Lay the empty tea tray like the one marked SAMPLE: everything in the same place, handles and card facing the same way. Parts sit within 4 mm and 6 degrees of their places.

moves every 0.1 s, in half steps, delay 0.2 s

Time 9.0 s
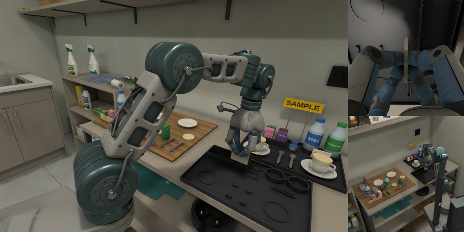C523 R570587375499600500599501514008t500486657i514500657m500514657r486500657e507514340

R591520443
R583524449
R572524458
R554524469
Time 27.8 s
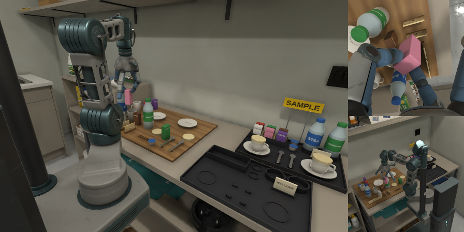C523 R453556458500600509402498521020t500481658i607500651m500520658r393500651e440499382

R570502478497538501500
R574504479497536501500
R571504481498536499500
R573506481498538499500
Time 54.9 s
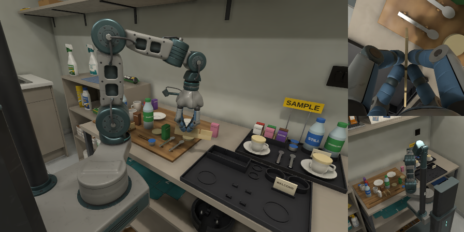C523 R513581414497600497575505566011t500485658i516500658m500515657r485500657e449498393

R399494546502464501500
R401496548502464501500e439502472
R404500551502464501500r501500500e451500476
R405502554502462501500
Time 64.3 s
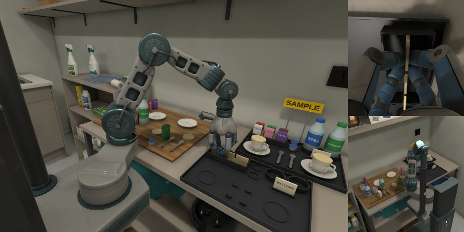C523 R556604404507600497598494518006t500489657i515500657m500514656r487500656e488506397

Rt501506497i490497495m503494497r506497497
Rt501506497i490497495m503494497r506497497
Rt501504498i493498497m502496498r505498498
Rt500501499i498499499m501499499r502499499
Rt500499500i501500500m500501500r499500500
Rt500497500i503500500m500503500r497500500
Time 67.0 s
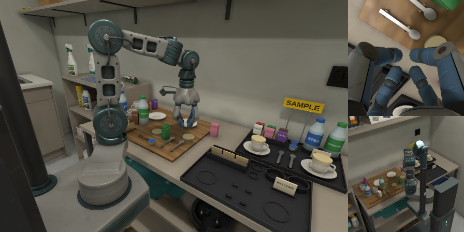C523 R513580424502600502568497573022t500479657i521500657m500521657r479500657e446499392

R401498548499464502500
R399500548499462502500e459498485
R398504550499462502500
R398506550499462502500
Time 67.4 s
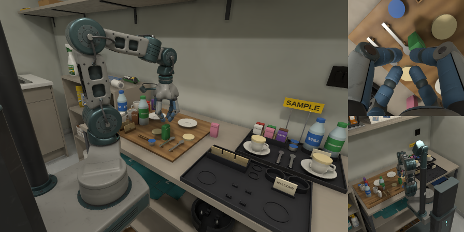C523 R491579435502600502546498589022t500479657i521500657m500521657r479500657e435499388

R401510548499462502500
R401514546499462502500
R404522545499462502500
R411526543500464500500
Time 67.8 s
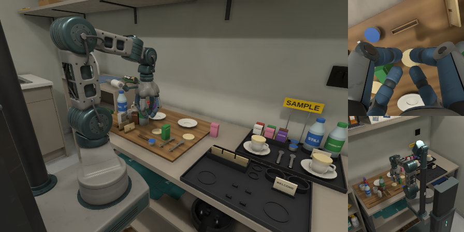C523 R469581445500600501520499598022t500479657i521500657m500521657r479500657e431498386

R427532538500468500500
R443534528499472502500
R465534516499478502500
R482530509502486501500
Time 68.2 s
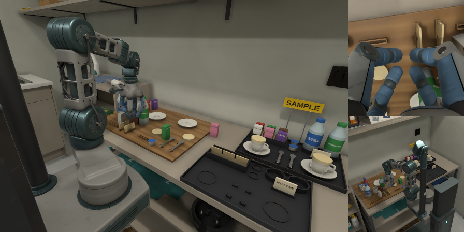C523 R452587454501600500494500600022t500479657i521500657m500521657r479500657e430499390

R495518503502492501500
R500508500
hold
hold
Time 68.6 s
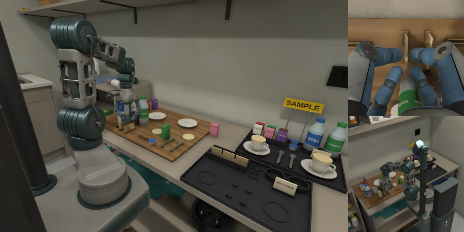C523 R448592455500600500485500599022t500479657i521500657m500521657r479500657e430499392

R497508501500502500500
R497518501500504500500
R497524501
R500524500
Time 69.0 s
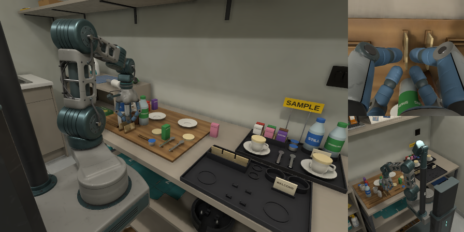C523 R448594456500600500486500599022t500479657i521500657m500521657r479500657e430499393

R500522500
R500516500
R500508500
hold
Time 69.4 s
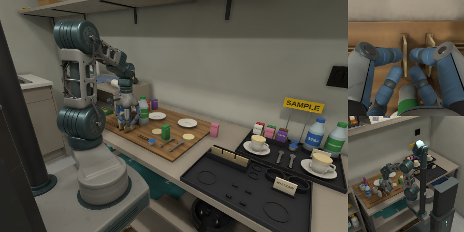C523 R448599456500600500487500599022t500479657i521500657m500521657r479500657e431499395

hold
Rt500505500i496500500m500495500r505500500
hold
Rt500505500i496500500m500495500r505500500
Rt500505500i496500500m500495500r505500500
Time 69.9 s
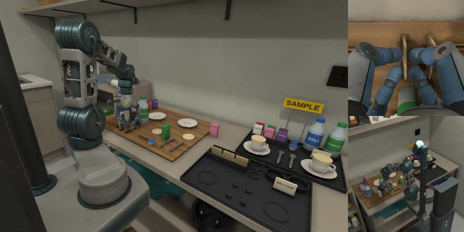C523 R448599456500600500487500599018t500482657i519500657m500518657r481500657e431499395

Rt500505500i496500500m500495500r505500500
Rt500499500i496500501m500499500r505500500
Rt500502499i499500500m500497499r502500499
Rt500505497i494500497m500492496r506500496
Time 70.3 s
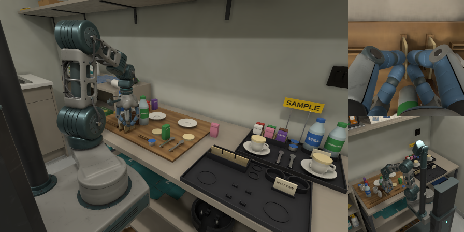C523 R448599456500600500486500599010t500486658i515500658m500515658r486500658e431499395

Rt500509496i490500493m500487493r511500493
Rt500510495i487500492m500485491r514500492
Rt500509496m500486492r513500493
R500488500i490500495
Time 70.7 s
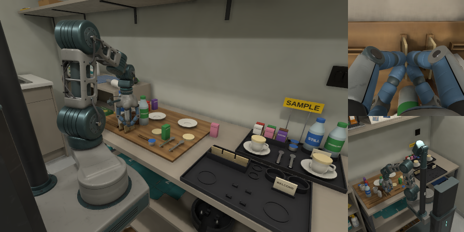C523 R448599456500600500487500599006t500488657i513500656m500513657r488500657e431499395

R500476500t500508496
R505464497
R512456495
R530448486
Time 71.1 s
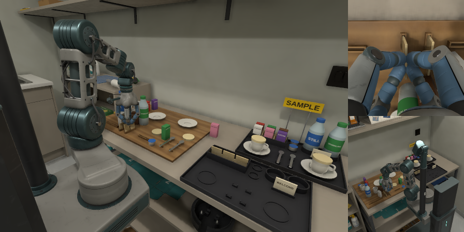C523 R448595456500600500486500599006t500488657i513500656m500513657r488500657e430499392

R550446476e497498476
R572450466
R585458458
R596470455
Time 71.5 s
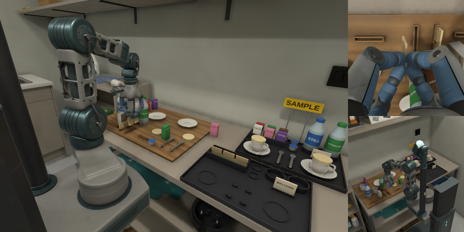C523 R458584451500600500486500599006t500488657i513500656m500513657r488500657e430498387

R599478454
R599482454
R599486454
R599492452
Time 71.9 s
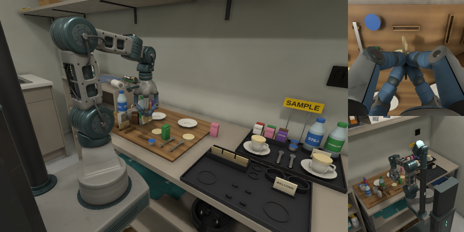C523 R478578441500600500486500599006t500488657i513500656m500513657r488500657e434498386

R599494452
R599496452
R599500452
R601502454
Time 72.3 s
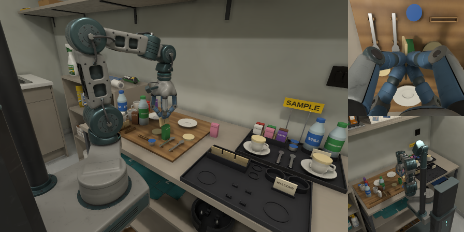C523 R499577431499600500486500599006t500488657i513500656m500513657r488500657e441498390

R601504454
R599506452
R599510452
R599512454
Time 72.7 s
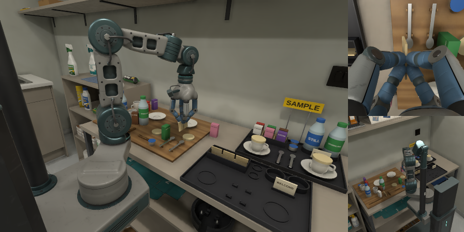C523 R521578421499600500486500599006t500488657i513500656m500513657r488500657e455498394

R599514454
R597518453501498498500e582512507
R592522456
R579524462
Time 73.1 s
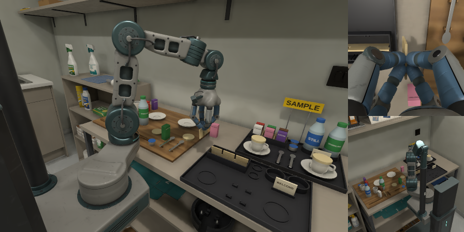C523 R542581411499600500486500599006t500488657i513500656m500513657r488500657e473500396

R567526469
R545528478
R525526489
R510516495
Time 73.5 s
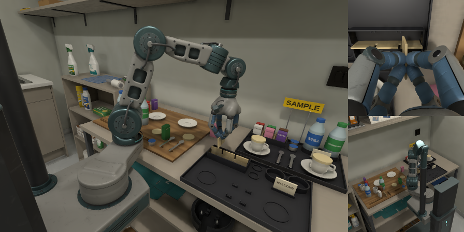C523 R556586404499600500485500599006t500488657i513500656m500513657r488500657e487503395

hold
hold
hold
hold
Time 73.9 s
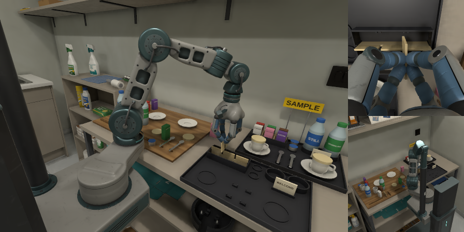C523 R557588403500600500485500599006t500488657i513500656m500513657r488500657e488503395

R500500500501500503500
R500500500503500505500
R503500499502500507500
R503498499502500507500
R501500498505500506500
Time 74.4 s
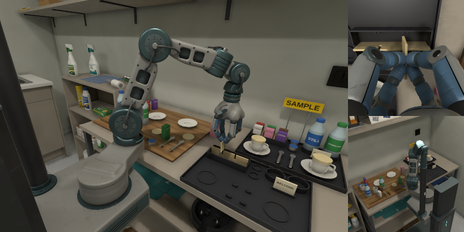C523 R557588403498600501485498599006t500488657i513500656m500513657r488500657e490503394

R501500498505498506500
R501500498505500506500
R502500501505500506500
R502500501503500505500
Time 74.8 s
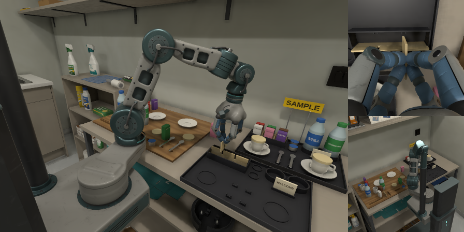C523 R557588403493600504485495599006t500488657i513500656m500513657r488500657e493504393

R501500498502498507500
hold
hold
Rm499487493
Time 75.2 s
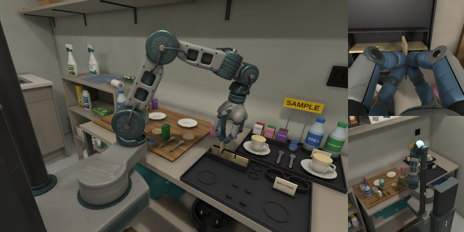C523 R557588403489599505485493599006t500488657i513500656m500513657r488500657e496505392

Rm499487493
Rm499487493
R499504502m499487493
R499508502m499487493
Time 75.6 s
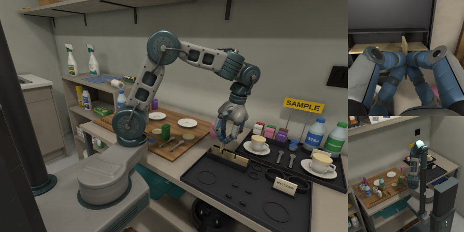C523 R557588403489599506485493599006t500488657i513500656m500513657r488500657e496505392

R499508502m499487493
R500506500m499487493
R500510500m499487493
R500516500m498487492
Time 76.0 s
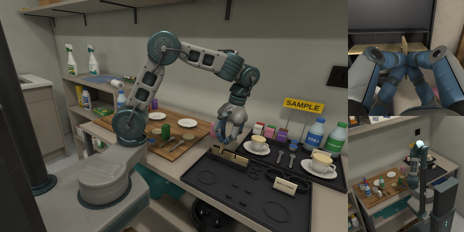C523 R557590403489599506485493599006t500488657i513500656m500513657r488500657e496505392

R500520500m498487492
R500522500m498487493
R500522500m498487493
R500520500m498487493
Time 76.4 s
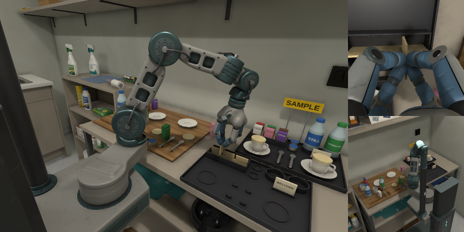C523 R557594403489599506485493599006t500488657i513500656m500513657r488500657e497506393

R500512500m498487493
Rm498487493
Rm498487493
Rm498487493
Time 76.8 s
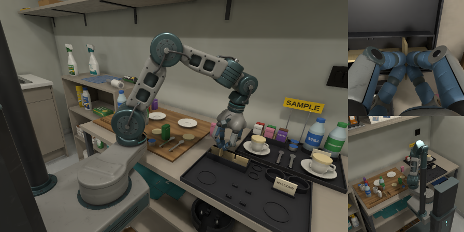C523 R557597403489599506485493599006t500488657i513500656m500513657r488500657e498506393

R500502500m498487493
R500512500m498487493
R500520500t500509495m498487493
R500516500m498487493
Rm498487493
Rm498487493
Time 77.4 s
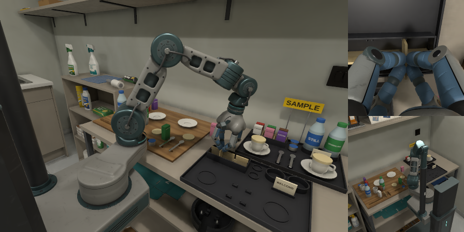C523 R557599403489599506485493599006t500488657i513500656m500513657r488500657e499507393

Rm498487493
R500500500t500506497i493500496m499490495r509500495
Rt500502499i498500499m500497499r503500499
Rt500499500i501500500m500501500r499500500
Rt500497500i503500500m500503500r497500500
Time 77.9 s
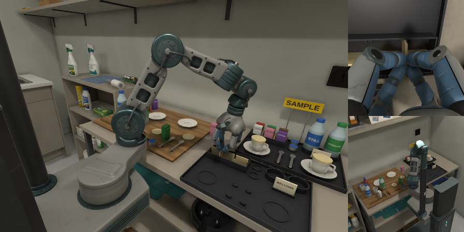C523 R557599403489599506485493599006t500488657i513500656m500513657r488500657e499507393

Rt500496500i504500500m500504500r496500500
Rt500496500i503500500m500504500r496500500
Rt500497500
Rt500497500i502500501m500502500r498500500
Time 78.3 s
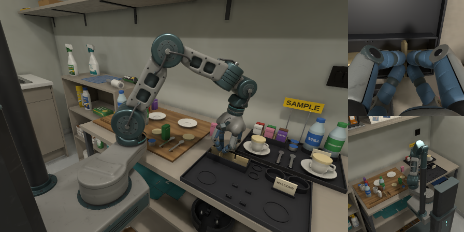C523 R557599403489599506485493599013t500484657i516500656m500516657r484500657e499507393

R500498500r498500500
R500486500i502500501m500501500
R500474500
R496468501498500499500
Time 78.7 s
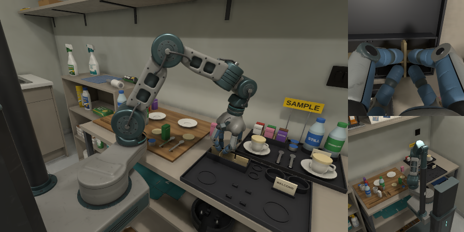C523 R557598403489599506485493599019t500481657i518500657m500519657r481500657e498506393

R489470501495500496500
R477474501489500494500
R466480500485498493500
R458486499493498496500
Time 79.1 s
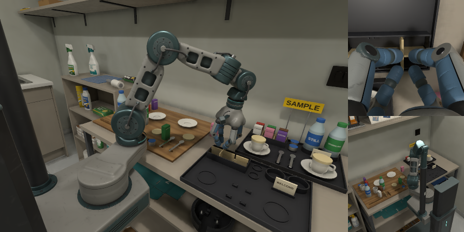C523 R555592403491600502485497599019t500481657i519500657m500519657r481500657e493504394

R454492498502500501500
R463500497507500504500
R478508497507500504500
R492508499
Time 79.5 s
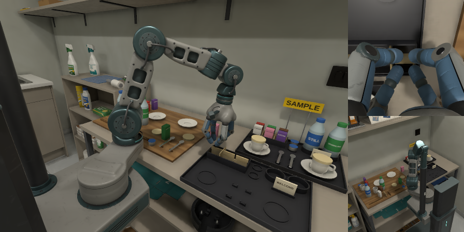C523 R546590403492600501484498599019t500481657i519500657m500519657r481500657e484502394

R498504499
hold
hold
Rt500499501i502500501m500501501r499500501
Rt500489504i515500505m500511504r485500505
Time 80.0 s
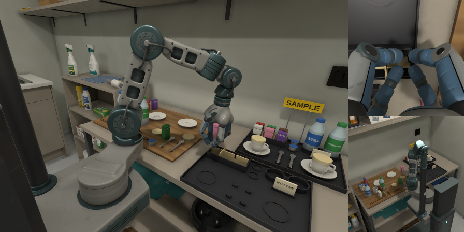C523 R545592403491600503484496599019t500481657i519500657m500519657r481500657e484502394

Rt500465508i552500506m500535508r457500507
Rt500448504i577500496m500558503r418500494
Rt500448498i580500482m500561496r421500484
Rt500459493i552500481m500544493r444500480
Ri526500486m500523494r474500485
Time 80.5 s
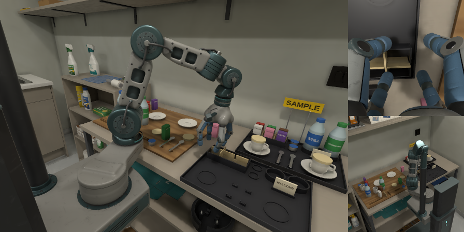C523 R545592403491600503484496599104t500438664i577500663m500561665r423500663e484502394

Ri514500490r486500490
Ri511500491r489500491
R498498499t500505499i508500493m500495499
R488492498t500512500m500488500
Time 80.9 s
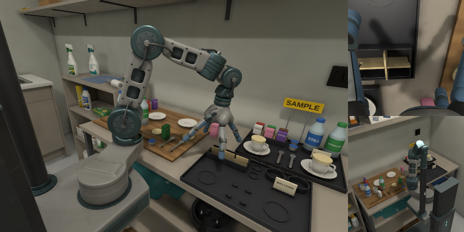C523 R545592403491600503484496599160t500407658i618500644m500593658r383500644e484502394

R475484498i502500498
R454482498499500497500t500511499m500489499r499500499
R438486497497500497500t500511499m500490499
R425488499495498496500t500511500m500489500
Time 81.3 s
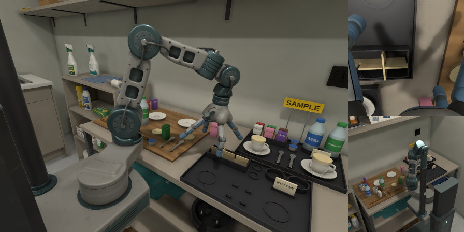C523 R542589402492600503484496599145t500418658i623500639m500582658r377500639e477500394

R420490502495498496500t500512500m500488500
R417494505495500496500t500513500m500488500
R416496507495500496500t500512500m500489500
R417498511t500512500m500488500
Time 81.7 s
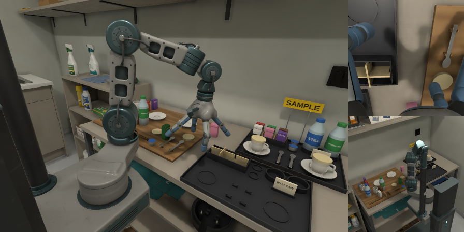C523 R526587402495600500484499599116t500433657i624500638m500569658r376500638e459498393

R417500516499498497500t500512500m500488500
R419504523t500512500m500488500
R420504527t500512500m500488500
R424508535500500500500t500512500m500488500
